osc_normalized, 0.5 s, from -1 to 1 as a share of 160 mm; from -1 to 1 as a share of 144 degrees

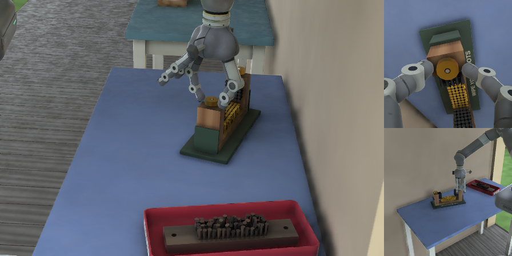R 619 -19 150, 0 0 -100, -74 68 0, 40, tips 0 -33 176, 30 125 157, 0 30 178, -30 125 157. Camera 414 -1291 729, 11 88 -46, 99 -11 4

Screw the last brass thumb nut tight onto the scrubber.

[0.000, -0.002, 0.002, 0.000, 0.000, 0.188, 0.48, 0.000, 0.000, 0.000, 0.000, 0.000, 0.000, 0.000, 0.000, 0.000, 0.000, 0.000, 0.000]
